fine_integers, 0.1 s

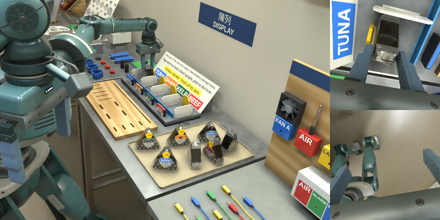R 324 -331 412, 0 0 -100, 0 -100 0, 110. L 144 768 96, 0 0 -100, -71 -70 0, 38. Base. Camera 591 -670 725, -20 84 -50, 96 27 7
32415,-33057,41237,-31410,1,-2,11000,14353,76846,9644,-28971,12069,-24,3775,0,0,0

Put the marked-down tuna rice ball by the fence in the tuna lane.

32415,-33056,41238,-31411,-1,-3,11000,14354,76846,10444,-28977,12072,-9,3775,7,-3,-5
